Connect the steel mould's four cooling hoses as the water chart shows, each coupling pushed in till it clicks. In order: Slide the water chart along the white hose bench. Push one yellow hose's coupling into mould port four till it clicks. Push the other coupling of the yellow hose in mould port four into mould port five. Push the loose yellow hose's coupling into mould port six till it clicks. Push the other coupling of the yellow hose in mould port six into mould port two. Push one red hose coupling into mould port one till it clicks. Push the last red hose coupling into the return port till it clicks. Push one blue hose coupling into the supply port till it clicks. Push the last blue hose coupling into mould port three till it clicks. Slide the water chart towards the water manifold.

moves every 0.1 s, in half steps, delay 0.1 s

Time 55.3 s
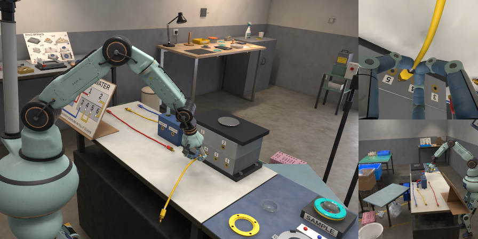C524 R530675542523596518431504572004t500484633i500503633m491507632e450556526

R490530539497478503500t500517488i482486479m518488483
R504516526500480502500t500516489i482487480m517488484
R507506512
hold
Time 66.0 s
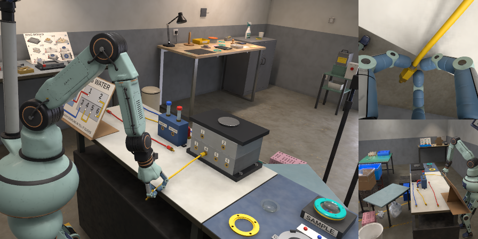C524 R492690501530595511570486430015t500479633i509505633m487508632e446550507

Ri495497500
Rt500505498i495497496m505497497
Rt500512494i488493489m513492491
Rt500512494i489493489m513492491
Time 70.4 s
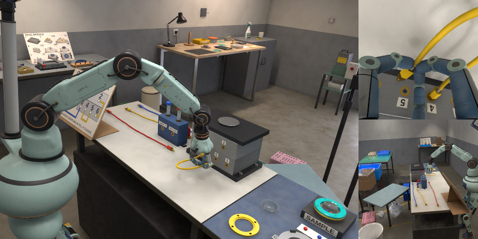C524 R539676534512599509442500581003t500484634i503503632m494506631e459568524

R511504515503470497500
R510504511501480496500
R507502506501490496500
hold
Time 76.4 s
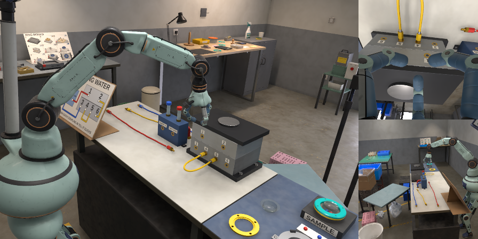C524 R530627555512599508481495598036t500474633i522513633m477513633e440547532

R467494599503542505500
R466504603503540505500
R466508603503540503500
R466508603503540503500
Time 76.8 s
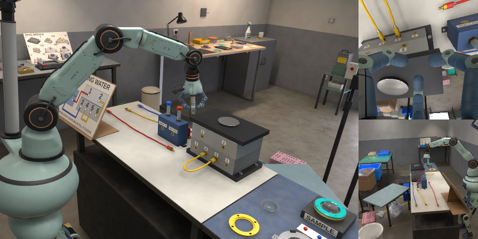C524 R523626577511599506513493599036t500474633i522513633m477513633e438548541

R466508603505540503500
R468508601506540501500
R466510601504538501500
R466510603504538501500
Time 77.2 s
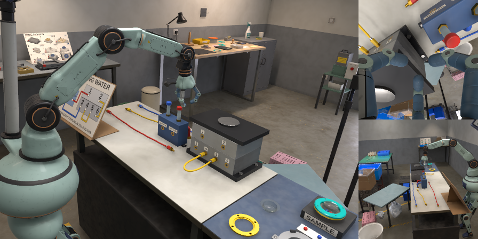C524 R516628597511599505539491592036t500474633i522513633m477513633e436552551

R465508605506540501500
R466510601506540501500
R467516599506540501500
R469524597506542501500
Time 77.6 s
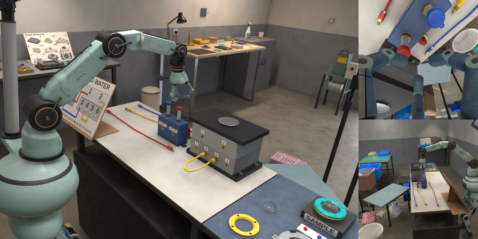C524 R509630619512599504564489576036t500474633i522513633m477513633e436560563

R471538590504544499500
R472554580504546499500
R475568566506546500500
R480580555507546498500
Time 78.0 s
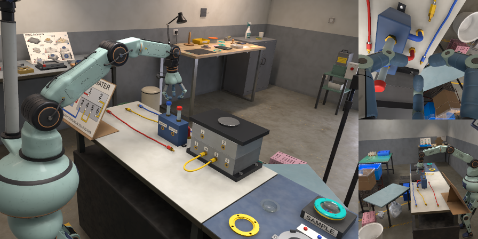C524 R503640638513599503586487549036t500474633i522513633m477513633e435572574

R484590546507546498500
R489592534505542497500
R489582526505536497500
R491570520504530499500
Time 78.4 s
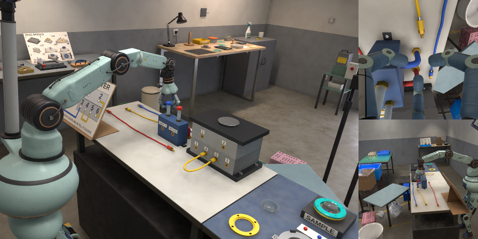C524 R499661648516599502598484514036t500474633i522513633m477513633e435584581

R494554517502524499500
R497536512500516498500
R497518505
hold
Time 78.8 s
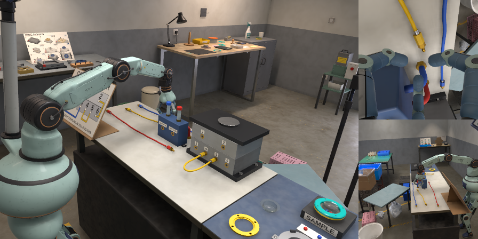C524 R498670651517599500599483502036t500474633i522513633m477513633e435590584

R500500500
hold
R500504502500502500500
R496516507500506500500
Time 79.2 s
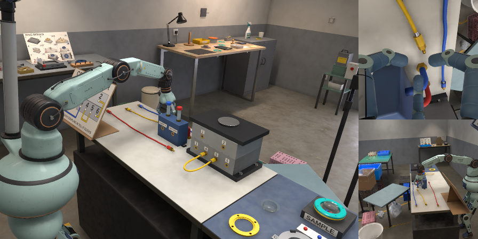C524 R498670651517599500599483502036t500474633i522513633m477513633e435590584

R492532515500510500500
R490546522500514500500
R487556526500518498500
R489552520502512499500
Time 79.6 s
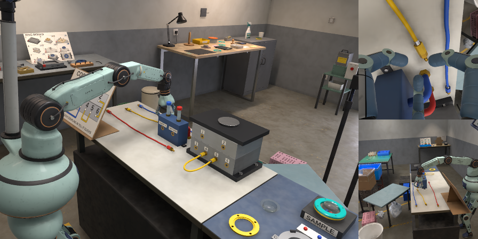C524 R496679655517599498598483491036t500474633i522513633m477513633e435602588

R495542511502506500500
R500532502
R500530500
R500516500
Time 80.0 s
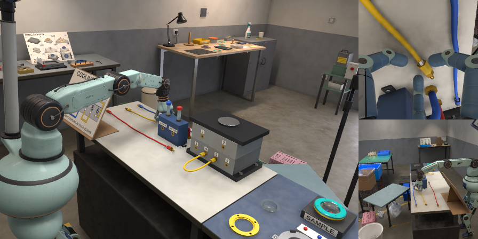C524 R495687656517599499598483488036t500474633i522513633m477513633e435609589

R500506500
hold
hold
R502504500t500504500i496498500m504497500
R502506500
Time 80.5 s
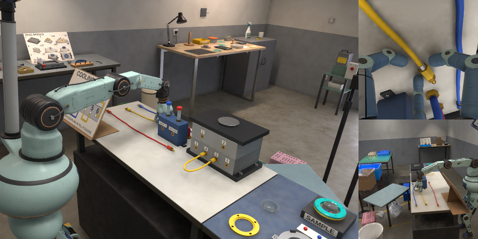C524 R495688657517599499598483488036t500475632i522513633m477513633e435609589

Ri496498500m504497500
Rt500502501i496498500m505498500
Rt500502501i496498500m505498500
Rt500502501i496497500m505498500
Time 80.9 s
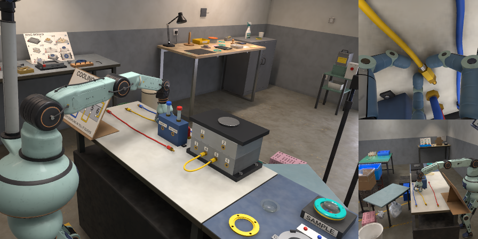C524 R495688657516599499598484488024t500480632i517510633m483510633e435610589

Rt500503501i496497500m505497500
Rt500503501i499500500m500500499
Rt500504500i500501499m499501499
Rt500504500
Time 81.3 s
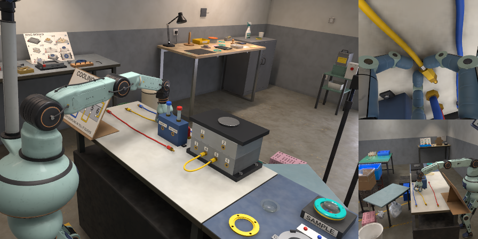C524 R496688657517599499598483488019t500483632i516508633m485508633e435610589

Rt500504501
Rt500503501
Rt500504500
Rt500504500
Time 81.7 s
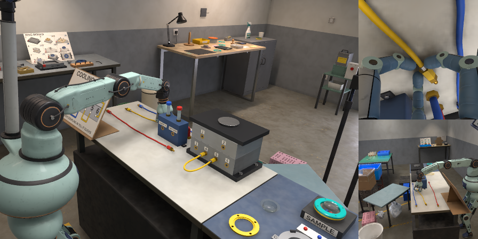C524 R495689657517599499598483488016t500489632i516509632m484509632e435610589

Rt500504500
Rt500504500
Rt500504500
Rt500504500i500499500
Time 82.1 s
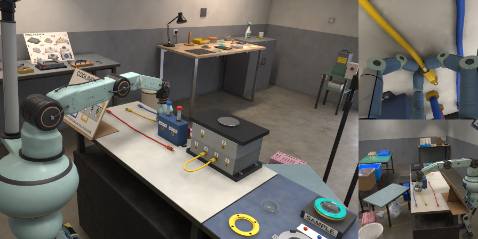C524 R496689657517599499598483488014t500493633i516510633m484509632e435610589

Rt500505500
Rt500505500
Rt500503498i496497498m504498498
Rt500508493i488492492m511493493
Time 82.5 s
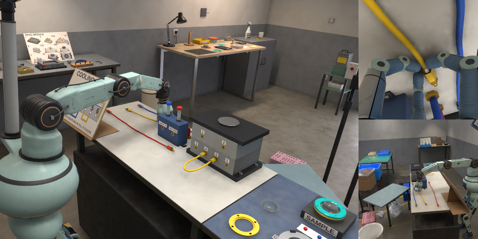C524 R496689657517599499598483488012t500497633i516511633m485509632e435610589

Rt500509492i486490491m513492492
hold
hold
Rt500509493
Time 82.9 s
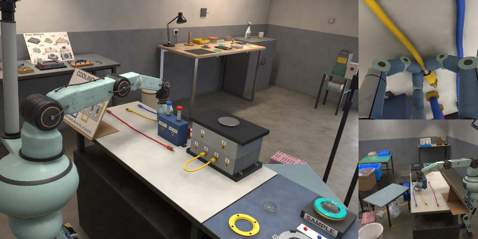C524 R496689657517599499598483488005t500498632i514510632m490505629e435610589

Rt500510493i487490491m508496495
Rm509496494
Rt500511492i486490490
Rt500511491i485489489m510495493
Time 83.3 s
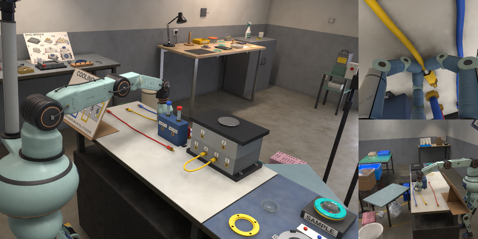C524 R496689657517599499598483488004t500498632i514511632m491505630e435610589

R500498500m511494492
R502490500t500512491
R502480500t500512490i484488488
R502470500500498500500m512494491
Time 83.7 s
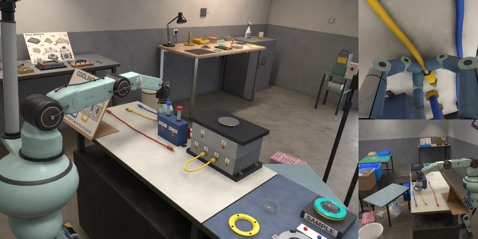C524 R496687657517599499598483488004t500498633i514511632m491505630e435609589

R498460500
R493444496499498498500
R486428490495500495500
R479408486492504492500t500511492i486489490m509495493
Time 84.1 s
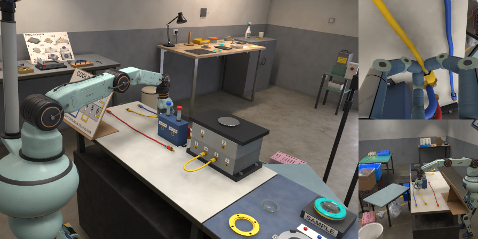C524 R495677656518598498598482490004t500498633i514511632m491505630e433597588

R475398485490508491500t500510493i487490491m508495494
R473390485488508491500t500512491i485488489m511494492
R473390483488508491500t500514489i482486486m513493489
R473388483488508491500t500516486i479485482m516491486
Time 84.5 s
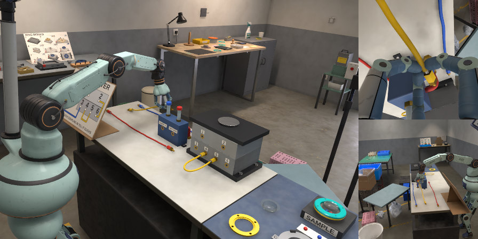C524 R490654652525596490596474486004t500499633i514511633m491505630e427581586

R475388483488508491500t500517484i477484479m518490483
R473388483488510491500t500519482i476483477m520489481
R474390481486508490500t500520481i475482475m521488479
R476392473486506490500
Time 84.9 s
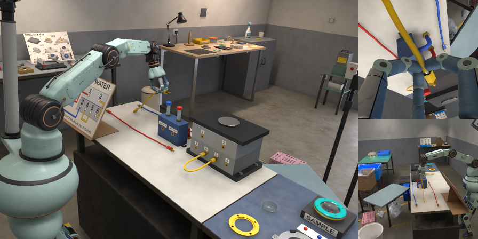C524 R484629648531593480592466483003t500499633i513511632m491505631e421573585

R481396460488504491500
R490406440489498493500
R499422421489494493500
R510444403493488494500
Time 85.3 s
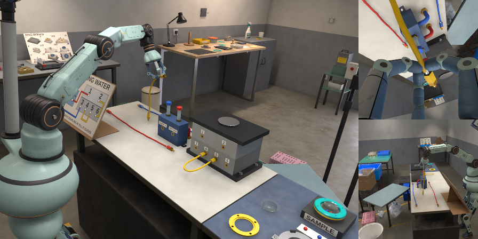C524 R481608637537589473590458486003t500500633i513511632m491505631e416557576

R519466393495484497500
R526486389496482499500
R530500388498480501500
R530508390500478502500
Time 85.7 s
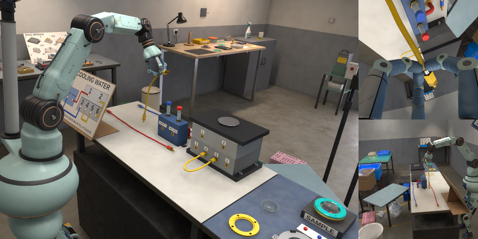C524 R487602611543587475590455501003t500500633i513512632m491505631e411538555

R530510388500478502500
R531508386500478502500
R532508388500478500500
R532510390500480500500
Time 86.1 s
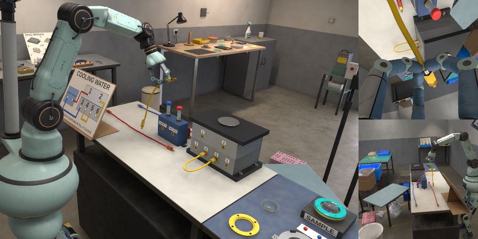C524 R493604589546587482589456514003t500500633i513512632m491505631e405529538

R532510388500480502500i475481476
R532510388500478502500
R532510388500478500500
R530508388500478500500
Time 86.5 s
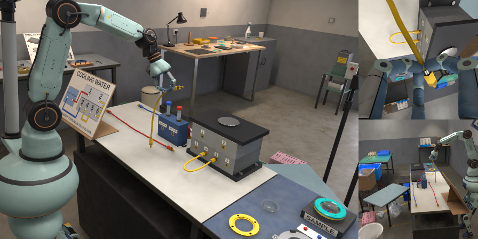C524 R500607565548587490585457529003t500500633i513512632m491505631e399525527

R530508388498478500500
R533510387498480500500
R535510387498480500500
R535510387498478500500
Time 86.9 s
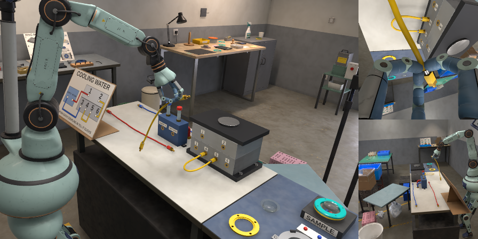C524 R507609540549587498579456542003t500500633i513512632m491505631e398525522

R533512387498478501500
R531512386498478501500
R532512388498478500500
R533510387498478500500
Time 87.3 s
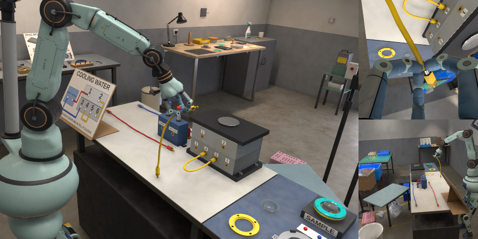C524 R515612513548588508570457557003t500500633i513512632m491505631e405526518

R535512387498478500500
R540514390498478500500
R551518397497476497500
R563520406497476495500
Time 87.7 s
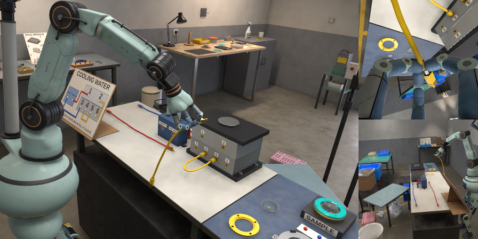C524 R523614492546587514560457567003t500500633i513512632m491505631e419531508

R575524422500478492500
R591528442501480488500
R601530466501482488500
R607534492501484486500
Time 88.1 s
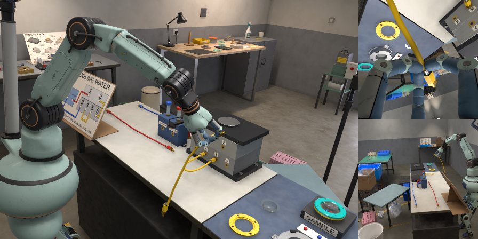C524 R541619476549584523545454576003t500500633i512512632m491505631e437545496

R604542514501486486500
R595554534500486492500
R572566551498486500500
R542578564494486509500
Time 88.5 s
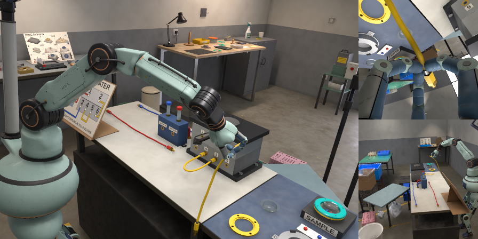C524 R562630480550582529533451581003t500500633i512512632m491505631e453562493

R513584571490488514500
R490586574487490517500
R474586572484492521500
R465582572484492523500
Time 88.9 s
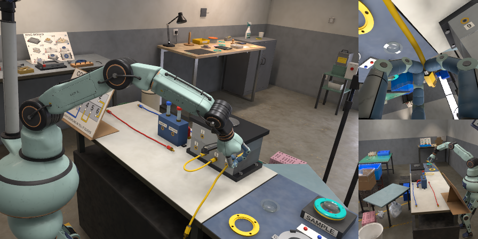C524 R563649495538589526531461587003t500500633i512512632m491505631e460570500

R462582571483492525500
R464582569482492524500
R467578566482492522500t500519483i476481477m520488480
R473566559485492519500
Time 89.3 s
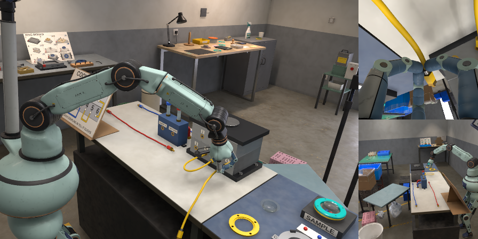C524 R555667510519597516531479593003t500500633i512512632m491505631e464575511

R481552549488490514500t500519481i475481475m521488478
R499534537492486506500
R509516523497488503500
R506506510500494502500
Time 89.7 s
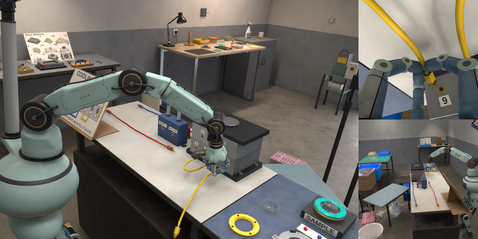C524 R552677519510599509524488596003t500499633i512512632m492505631e467582516

hold
hold
hold
hold
